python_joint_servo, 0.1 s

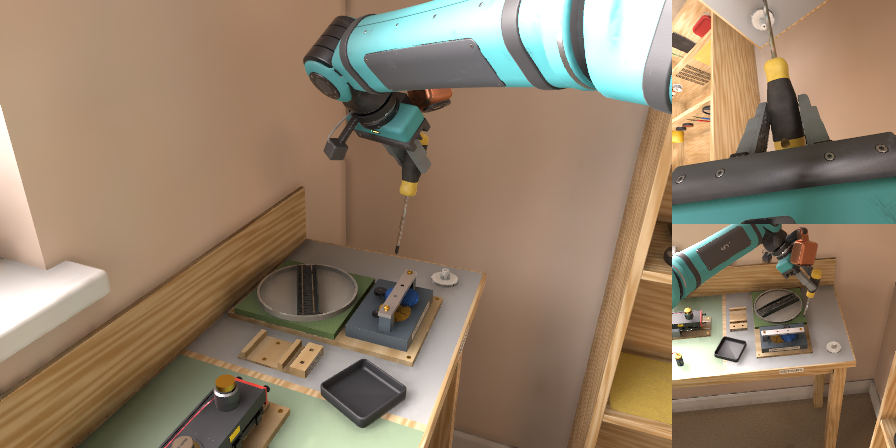R joints 39 8 92 -42 74 87, 518 -562 243, -29 -60 -75, 90 -44 1, 33. Camera 338 214 494, 34 -84 -42, -93 -37 -1
arm.servo_j([0.688, 0.133, 1.606, -0.737, 1.283, 1.515])
arm.gripper.move(0.033)

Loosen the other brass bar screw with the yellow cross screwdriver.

arm.servo_j([0.637, 0.036, 1.764, -0.912, 1.145, 1.531])
arm.gripper.move(0.000)
